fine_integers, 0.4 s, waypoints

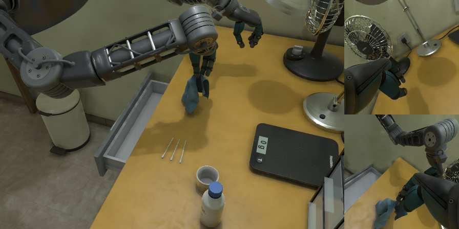R 596 -26 1030, -1 0 -100, -16 99 0, 0, tips 14 37 124, 22 49 125, 4 49 125, -12 47 122. L 671 185 1027, 9 13 -99, -86 -50 -14, 15, tips 15 -32 124, 21 -62 125, 4 -62 125, -12 -62 122. Base. Camera 865 -679 1561, -34 62 -71, 88 48 0
59597,-2636,102952,2525,-31250,2,0,1433,3679,12407,2192,4855,12503,374,4934,12495,-1248,4717,12176,67122,18518,102689,-25903,14843,-167,1493,1477,-3191,12412,2105,-6173,12548,390,-6195,12543,-1224,-6194,12175,0,0,0

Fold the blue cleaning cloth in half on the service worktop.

63382,-2067,100286,2520,-31292,18,0,1648,4813,12040,2054,4135,12205,403,4682,12374,-1248,4740,12175,67136,18534,102705,-25906,14849,-172,1524,1503,-3151,12382,2103,-6162,12531,379,-6201,12565,-1226,-6187,12178,4,2,0
